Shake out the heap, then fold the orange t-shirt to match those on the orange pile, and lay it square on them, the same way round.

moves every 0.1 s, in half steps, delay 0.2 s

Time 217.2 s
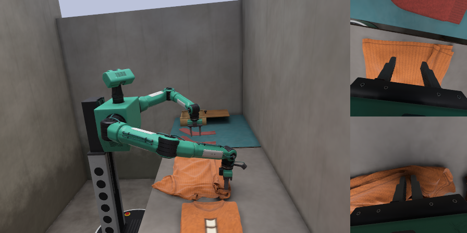C516 R560703573491600501490500401011e485616537 L531674712500600500599500489056e483601791

R497498497500500500495
R497498497
R497500497
hold
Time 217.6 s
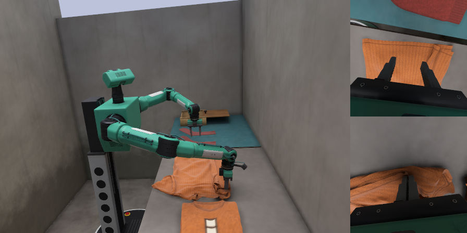C516 R560703572491600501490500401002e484616537 L531674712500600500599500489056e483601791

hold
hold
R498494499500500497500
R494478500499500492500
R489460501499500486500
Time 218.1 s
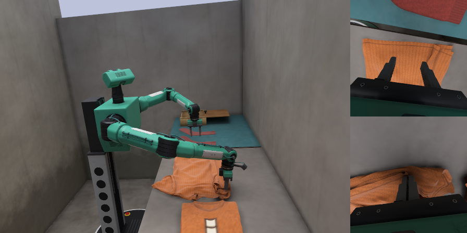C516 R560703572491600501490500401002e484616537 L531674712500600500599500489056e483601791

R482450503497500482500
R476452506498500480500
R468456510500500482500e473468464
R465464510500500484500
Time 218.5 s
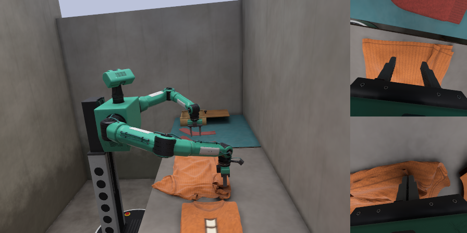C516 R559698572499600500490500401002e480611530 L531674712500600500599500489056e483601791

R476478506499500492500
R490492502500500497500
hold
hold
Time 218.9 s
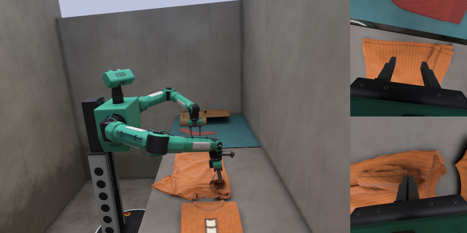C516 R552689574512599499490500401002e474605523 L531674712500600500599500489056e483601791

hold
hold
R474482512499500492500
R451468521497500485500
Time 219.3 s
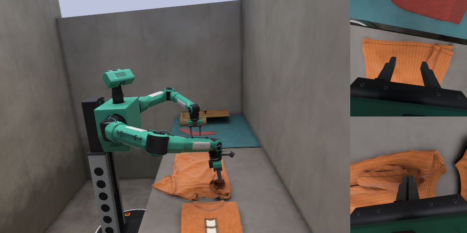C516 R552689574512599499490500401002e474605523 L531674712500600500599500489056e483601791

R441470523497500482500
R439484522499500483500
R442496522499500483500
R443504520499500483500e476498479
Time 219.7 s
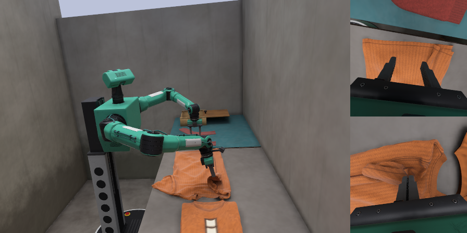C516 R542684579523597497490499401002e468603518 L531674712500600500599500489056e483601791

R445512519499500483500
R448518518499500483500
R452526517499500483500
R456532515498500480500
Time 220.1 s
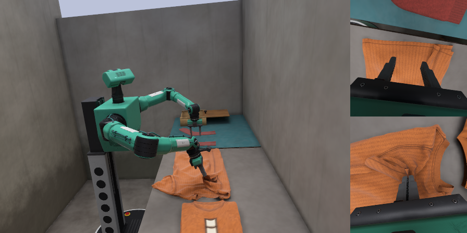C516 R530686583536593496490500401002e462603513 L531674712500600500599500489056e483601791

R464538511498500480500
R469544508497500482500
R479546506497500482500e503538505
R486546504499500483500
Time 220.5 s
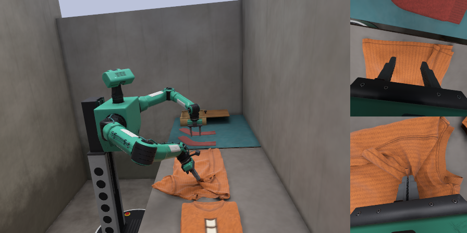C516 R522694586549587495489500401002e459610511 L531674712500600500599500489056e483601791

R493528502499500489500
hold
R497500500
hold
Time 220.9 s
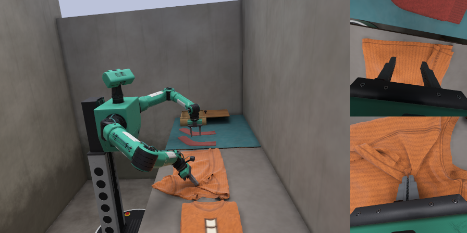C516 R520701587557582494489500401002e459617511 L531674712500600500599500489056e483601791

hold
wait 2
R497498500500500500516
hold
hold
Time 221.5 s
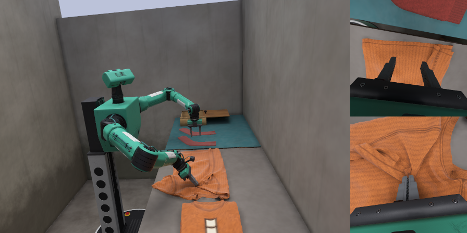C516 R520701587557582494489500401006e459617511 L531674712500600500599500489056e483601791

hold
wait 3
R489478501500500500503
R477456502500500500504
R471448504
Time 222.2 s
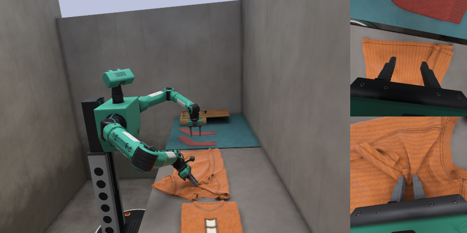C516 R519701587557582494489500401018e459617511 L531674712500600500599500489056e483601791

R471452504502502501504e491474492
R469464500504510508500 L490500499
R466474497507518516504 L481502497
R464480496510522522500 L475504495
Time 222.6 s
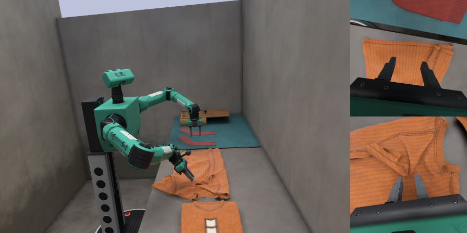C516 R514691587556582493488500401026e456613509 L531674712500600500599500489056e483601791

R464480496510522522504 L475504495
R464480496510522522500 L475502495502498501500
R464480496509522521504 L475502495
R464480496509522521500 L475502495
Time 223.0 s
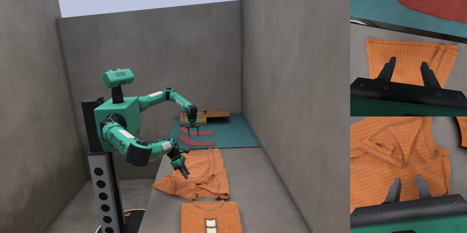C516 R507687586543590492474504404034e454610507 L527675711500600500599500489056e482601792

R464480496509522523504 L477504496
R461480496509522523500e491482495 L477504496e499502502
R464478496510522522504 L475504495e499506502
R463478497510522522500 L475502495e499504502
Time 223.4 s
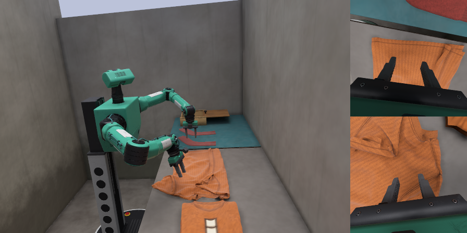C516 R499683586527596492457505410042e452607506 L522676710500600500599500490056e482602792

R463480497509522521504 L475502495
R463480497509522521500 L477502496
R467480498509520521500 L479504497
R479486500505512512500 L484502497
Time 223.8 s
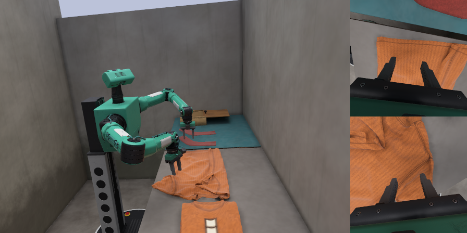C516 R491678585508600497441502420050e448604504 L516677709500600500599500490056e481602793

R493494499502504504500
hold
hold
hold
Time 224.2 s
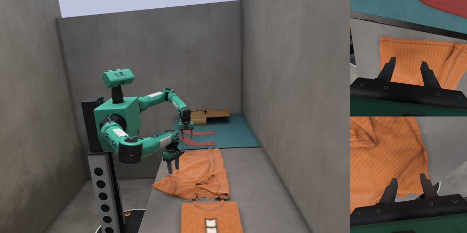C516 R487676584500600500435500424050e446604503 L514677708500600500599500490056e480603793

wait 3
L499498502
hold
hold
L497498500
B496500500
B484500500
B468500501
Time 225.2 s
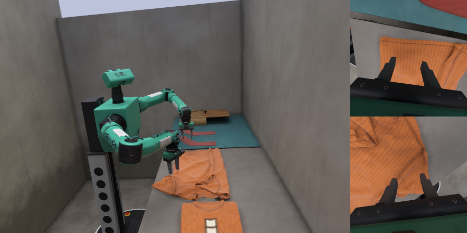C516 R487676584500600500435500424050e446604503 L514677709500600500599500490056e480603793

B456500501
R487494502 B451500501
B454500500
B464500500
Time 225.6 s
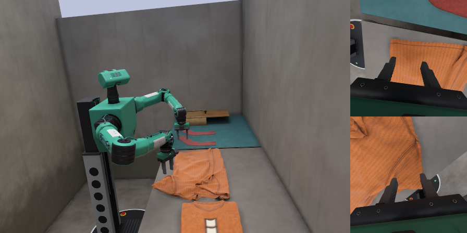C516 R479676585499600500435500424050e434604504 L505678710499600500599501490056e468603795

B479500500
hold
hold
hold
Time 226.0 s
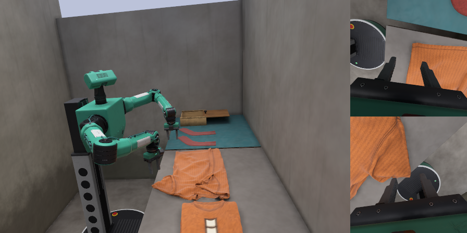C516 R459676588500600500435500424050e419604506 L485677712500600500599500490056e453603796

hold
hold
R496500502500486500500 L497500500
R500504503500470500500 L503504500
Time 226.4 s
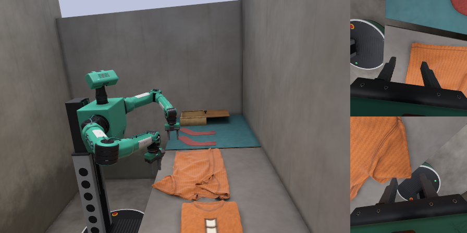C516 R460676588500600500435500424050e419604506 L487677712499600500599501490056e452603797

R500506503500464500500 L503506500
R499504502500464500500 L500504500
R496502502500464500500 L499502502
R496502502500466500500 L499502502
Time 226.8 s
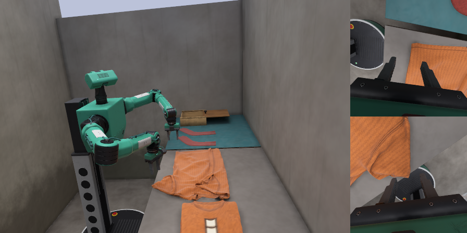C516 R460677588500600500449500414050e419604506 L487678712500600500599500490056e453603796

R497504503500466500500 L500504500
R497504503500464500500e506494502 L502504501
R497504503500464500500 L502504501
R497504503498466499500 L500502500
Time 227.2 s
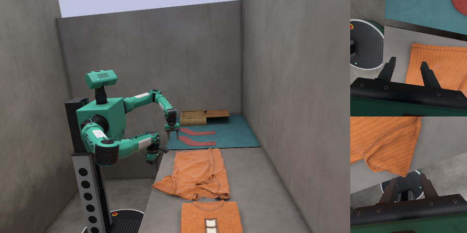C516 R460678589500600500474500404050e420605506 L487679712500600500599500490056e453604796

R496504502498466499500 L500502500
R497502500500464500500 L500504500
R499502502500464500500 L500504500
R497504503500466500500 L500504500
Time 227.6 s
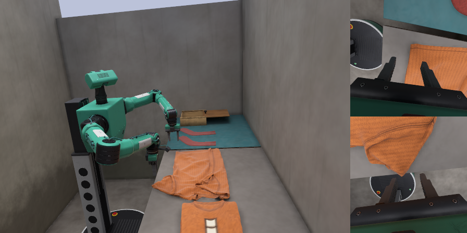C516 R459679589500600500500500400050e421604507 L488680712500600500599500490056e453604796

R497504503500466500500
R497504503500466500500 L499502502498502499500
R497502503500466500500 L502502501
R496502502500466500500e506494505 L502504501
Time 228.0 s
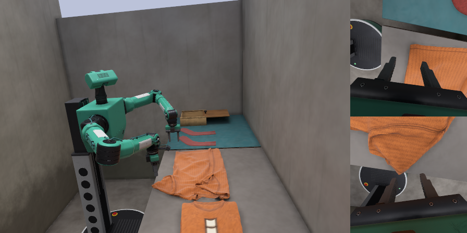C516 R459680589500600500524500403050e421605507 L488681712500600500599500490056e453604796

R499504502500464500500 L500504500
R497504503500464500500 L500502500
R496502502500466500500 L502502501
R497504500500466500500 L500504500
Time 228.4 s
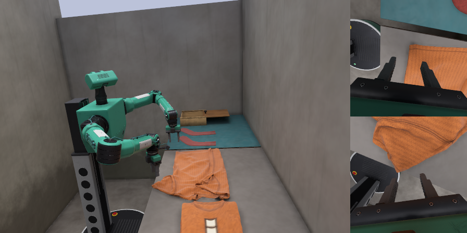C516 R459681590500600500552500415050e422604508 L488682712500600500599500489056e453606796

R499504502498464499500 L499506502
R499506502498464499500 L499506502
R497506500500464500500 L499508502
R498506499500466500500e501496498 L498506499
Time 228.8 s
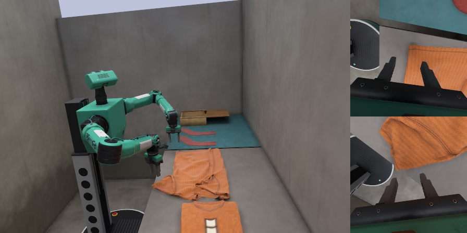C516 R459682590500600500573500431050e422605508 L489683712500600500599500489056e453606796

R498504499500480500500 L498504499
hold
hold
hold
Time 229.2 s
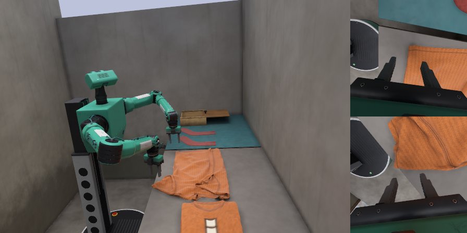C516 R459683590500600500586500450050e423604508 L489685712500600500599500489056e453606796

R500502500501484498500 L500502500501500498500
R502508501501468498500 L503508500
R502510501500462500500 L501510498
R500508500500464500500 L500508500
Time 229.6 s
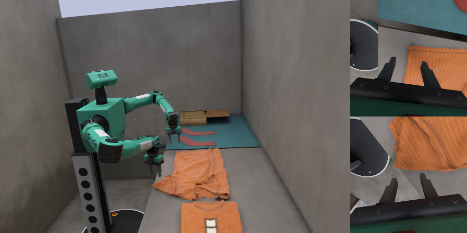C516 R459684590500600500589500454050e423605508 L489685712500600500599500489056e454607796

R500506500498464499500 L499506502
R497506500498464499500e507492504 L497506500
R497506500500462500500 L497508500
R499506502500464500500 L498508499
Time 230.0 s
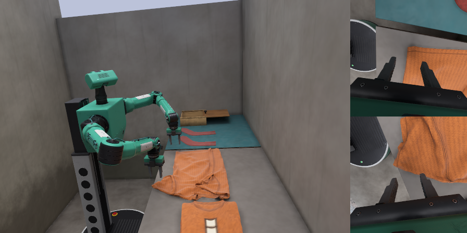C516 R460686590500600500598500480050e423605508 L490688712501600500599500489056e454607795

R497506500500464500500 L500508500
R498506499500464500500 L499508502
R498506499500464500500 L497508500
R497506500498464499500 L497508500
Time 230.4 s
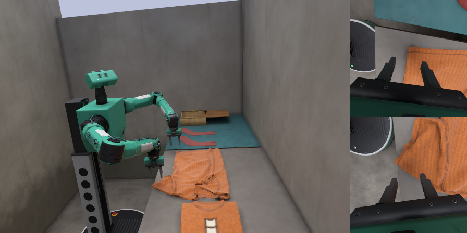C516 R460688591500600500600500508050e424605509 L490690712501600500599499489056e455608795

R497508500498464499500 L499508502
R499508502500464500500 L499506502
R500506500500464500500 L498506499
R498508499500466500500e508496506 L498508499
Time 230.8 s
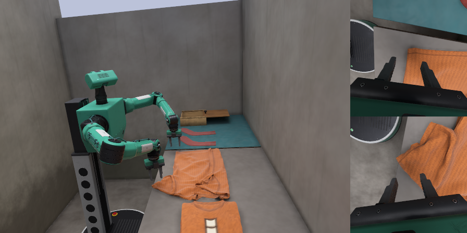C516 R460689590500600500594500535050e425605509 L490692712501600500599499489056e455609795

R497518500500480500500 L497516500
R499526502 L499524502e508506491
R499532502 L499528502
R498532499 L498528499
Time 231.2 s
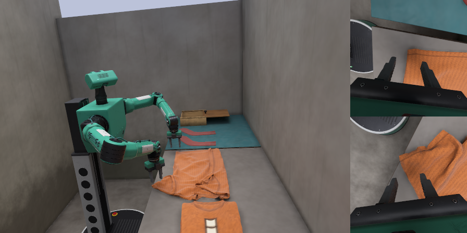C516 R460692590500600500583500555050e426605510 L490694712501600500599499489056e455611794

R498534499 L497530500
R498530499 L498526499
R497532500 L497528500
R497530500 L499526502
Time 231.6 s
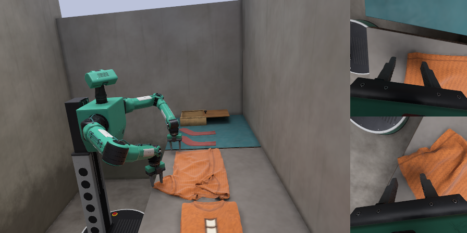C516 R460700590500600500583500555050e428608511 L490701712500600500599500489056e456613793

R497518500 L500516500
hold
R497502500500498500500
hold
